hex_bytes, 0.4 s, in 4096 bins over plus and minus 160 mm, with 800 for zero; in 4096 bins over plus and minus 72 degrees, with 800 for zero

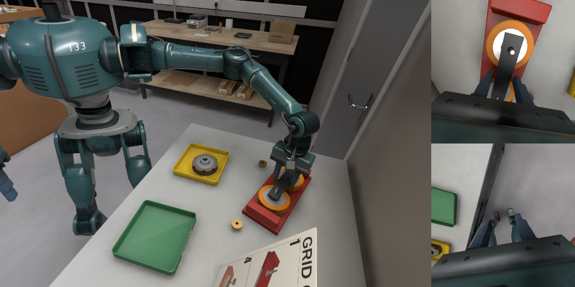R -436 377 283, -1 100 0, -97 -1 -25, 51. L 238 504 473, 1 100 1, -79 0 62, 44. Base. Camera 583, 3 61 79, 100 -4 0

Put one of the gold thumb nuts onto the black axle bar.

8008008008008008008A68C783E5DA7FF8016FD992800800800
